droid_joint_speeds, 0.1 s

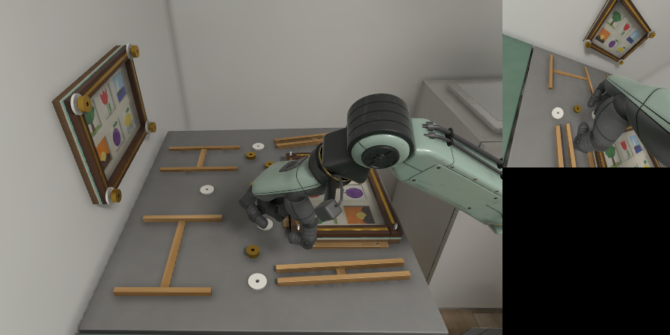R joints -36 26 96 -23 -90 32, 627 321 866, 2 0 -100, 100 -4 2, 25, tips 22 25 129, 22 86 130, 8 52 89, -13 48 80. Torso joints 583. Base. Camera 416 686 1306, 47 -66 -58, -83 -55 -4

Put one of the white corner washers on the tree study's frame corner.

[-0.17, 0.21, -0.71, -0.24, 0.24, 0.53, 0.78, 0.000, 0.000, 0.000, 0.000, 0.000, 0.000, 0.000, 0.000, 0.000, 0.000, 0.000, 0.000, 0.000, 0.000, 0.000, 0.00]
